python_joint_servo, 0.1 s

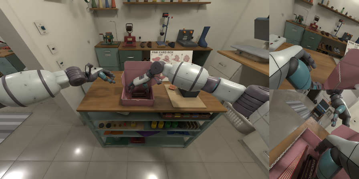R joints 104 38 -79 93 95 -56 -44, 779 -34 883, 17 1 -99, 3 100 1, 119, tips 22 -13 152, 29 126 155, 5 126 155. L joints 106 62 -85 110 53 -29 98, 807 166 984, 19 -76 -62, -97 -24 0, 48, tips 21 -24 153, 30 -92 154, 6 -92 154. Torso joints 403. Base. Head 0 40. Camera 233 0 1363, 76 0 -64, 0 -100 0
right.servo_j([1.811, 0.672, -1.374, 1.616, 1.652, -0.981, -0.767])
right.gripper.move(0.119)
right.move_thumb(0.022, -0.013, 0.152)
right.move_index(0.029, 0.126, 0.155)
right.move_middle(0.005, 0.126, 0.155)
left.servo_j([1.851, 1.090, -1.484, 1.919, 0.924, -0.505, 1.712])
left.gripper.move(0.048)
left.move_thumb(0.021, -0.024, 0.153)
left.move_index(0.030, -0.092, 0.154)
left.move_middle(0.006, -0.092, 0.154)
torso.move(0.403)
base.move(0.000, 0.000, 0.000)
head.move(0.000, 0.699)

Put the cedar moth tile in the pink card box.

right.servo_j([1.857, 0.719, -1.355, 1.665, 1.669, -1.017, -0.702])
right.gripper.move(0.103)
right.move_thumb(0.021, -0.004, 0.153)
right.move_index(0.029, 0.117, 0.155)
right.move_middle(0.005, 0.117, 0.155)
left.servo_j([1.850, 1.088, -1.484, 1.918, 0.921, -0.506, 1.714])
left.move_thumb(0.021, -0.023, 0.153)
